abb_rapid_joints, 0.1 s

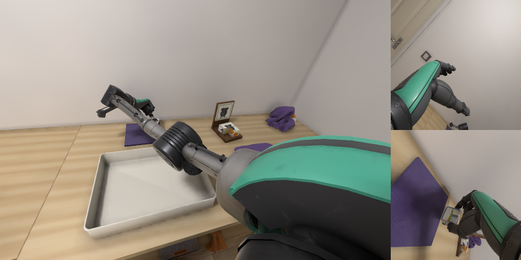R joints 71 11 -21 36 -28 -90 29, 655 -410 875, -42 -47 -78, 74 -67 0, 22, tips 15 21 124, 15 71 125, 6 45 63, -10 42 56, -22 42 51. L joints 58 50 -5 108 84 -46 76, 555 213 1337, 27 -96 3, -94 -28 -19, 96, tips 15 12 123, 21 -106 124, 4 -106 125, -13 -107 122, -28 -104 102. Torso joints 222. Base. Head -48 31. Camera 127 -67 1287, 49 -64 -59, -74 -66 11
T_ROB_R: MoveAbsJ [71.4,10.6,-20.8,35.7,-28.0,-90.0,29.2], vmax, fine, tool0;
T_ROB_R: g_MoveTo 21.8;
T_ROB_R: Set_thumb [15.1,21.0,124.5];
T_ROB_R: Set_index [14.9,70.8,125.2];
T_ROB_R: Set_middle [6.4,44.8,62.5];
T_ROB_R: Set_ring [-9.8,42.1,56.1];
T_ROB_R: Set_little [-22.0,41.6,51.2];
T_ROB_L: MoveAbsJ [58.2,50.5,-5.2,107.7,84.0,-46.2,75.6], vmax, fine, tool0;
T_ROB_L: g_MoveTo 96.0;
T_ROB_L: Set_thumb [15.1,12.0,123.1];
T_ROB_L: Set_index [21.1,-105.6,124.2];
T_ROB_L: Set_middle [4.0,-106.2,125.3];
T_ROB_L: Set_ring [-12.6,-106.9,121.5];
T_ROB_L: Set_little [-28.1,-104.4,102.2];
Set_torso [221.7];
Set_base [0.0,0.0,0.0];
Set_head [-48.3,30.6];

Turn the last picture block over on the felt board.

T_ROB_R: MoveAbsJ [62.5,13.6,-26.0,48.1,-29.4,-87.0,17.8], vmax, fine, tool0;
T_ROB_R: g_MoveTo 6.8;
T_ROB_R: Set_thumb [16.0,34.5,122.1];
T_ROB_R: Set_index [16.6,58.1,122.2];
T_ROB_R: Set_middle [6.4,44.6,63.2];
T_ROB_R: Set_ring [-9.9,41.8,56.0];
T_ROB_R: Set_little [-21.7,41.7,51.2];
T_ROB_L: MoveAbsJ [58.2,50.5,-5.1,107.8,84.0,-46.2,75.7], vmax, fine, tool0;
Set_base [-0.1,0.3,0.0];
